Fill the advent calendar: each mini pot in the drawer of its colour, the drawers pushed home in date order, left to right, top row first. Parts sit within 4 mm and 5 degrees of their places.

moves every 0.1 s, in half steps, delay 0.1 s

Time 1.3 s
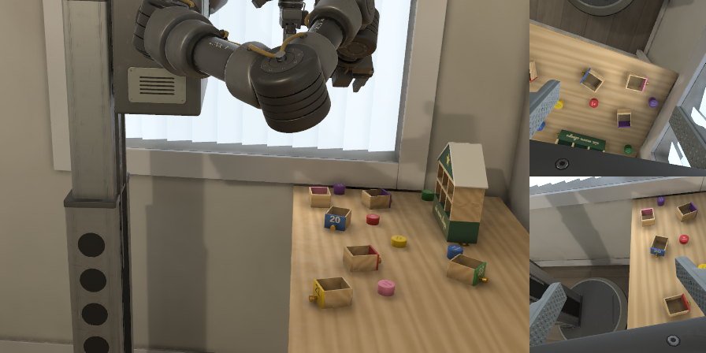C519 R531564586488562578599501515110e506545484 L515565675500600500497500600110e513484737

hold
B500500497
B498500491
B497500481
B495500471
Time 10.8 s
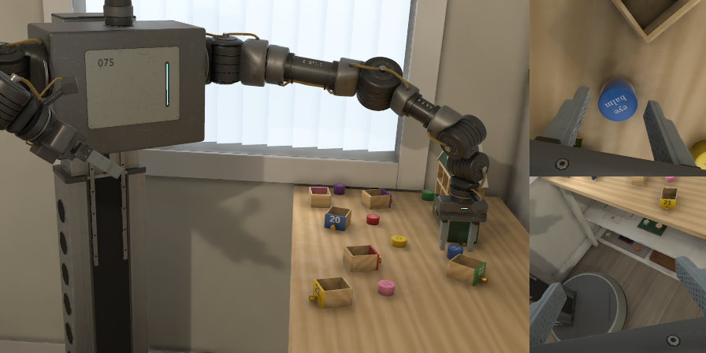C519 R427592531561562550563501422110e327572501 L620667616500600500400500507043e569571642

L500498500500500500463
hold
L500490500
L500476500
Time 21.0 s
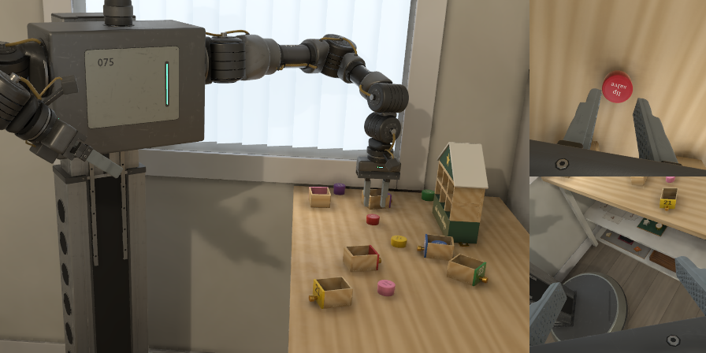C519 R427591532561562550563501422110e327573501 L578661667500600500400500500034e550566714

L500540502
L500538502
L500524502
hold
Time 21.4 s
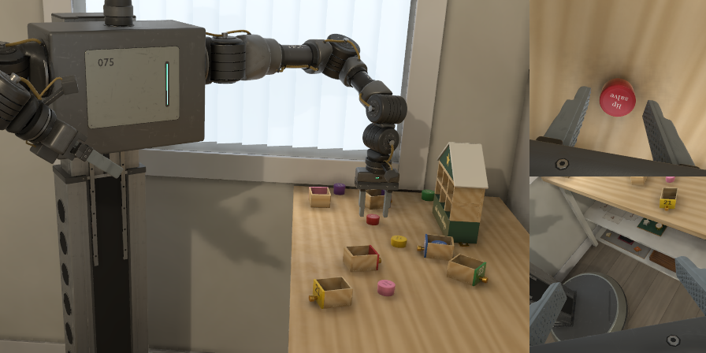C519 R427591532561562550563501422110e327573501 L578668667500600500400500500054e552566712

hold
hold
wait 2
L500500500500498500460
L498500500500498500460
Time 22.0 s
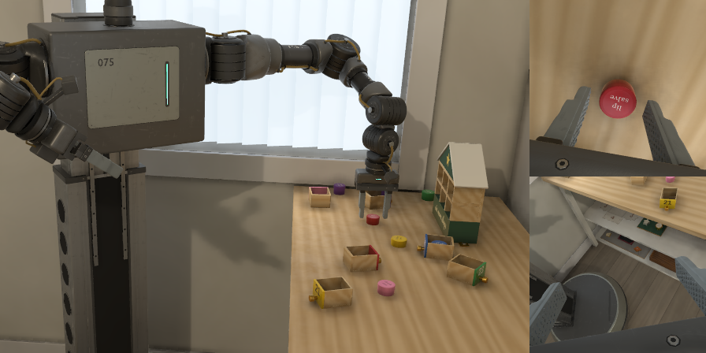C519 R427592532561562550563501422110e327573501 L578668667500600500400500500054e552566712

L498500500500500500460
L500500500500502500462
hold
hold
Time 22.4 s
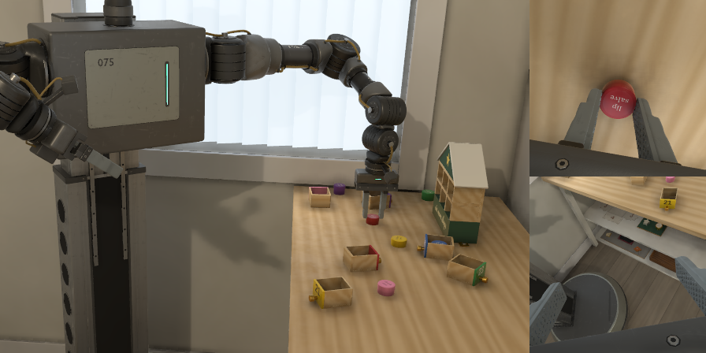C519 R427592532561562550563501422110e327573501 L578668667500600500400500500033e552566712

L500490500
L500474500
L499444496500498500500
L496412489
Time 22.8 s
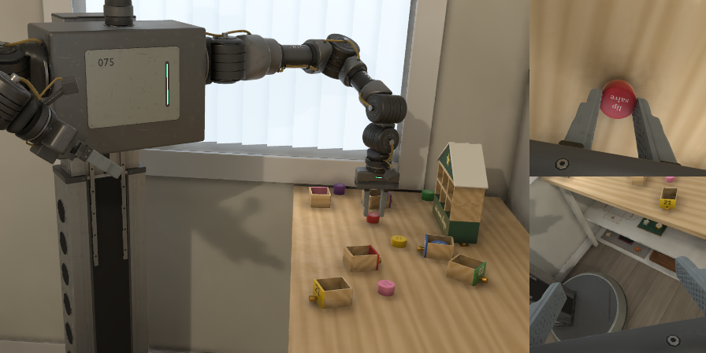C519 R427592532560562550563501422110e327573501 L578664667500600500400500499032e551566714

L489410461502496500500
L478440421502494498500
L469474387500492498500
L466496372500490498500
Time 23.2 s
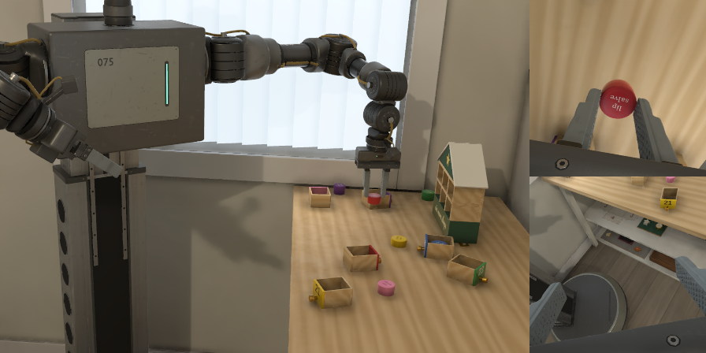C519 R427591532561562550563501422110e327573501 L575649656502600500400502496033e555565707

L464504370500488498500
L466506374501488496500
L464504374501488496500
Re500502500 L462506371498490498500e536488364
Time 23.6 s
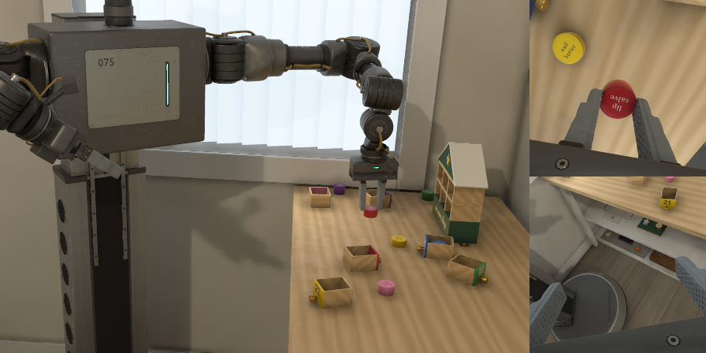C519 R427591532560562550563501422110e327573501 L568650629504600501401504487032e567564682

Re500502500 L465506376498490498500e525472360
L468506381501490496500e513464356
L475512410501492496500e505478391
L488526455e500504443
